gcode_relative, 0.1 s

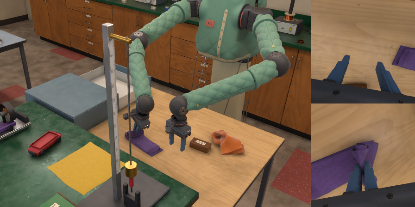R 938 37 61, -6 -35 -93, -21 -91 36, 7. L 970 323 131, 0 0 -100, -9 -100 0, 56. Base. Camera 1967 1015 1065, -66 -55 -51, -64 76 2

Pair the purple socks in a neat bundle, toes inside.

T1 G91 G1 X0.3 Y1.9 Z-6.3 A-1.1 B0.9 C1.8 S7.1
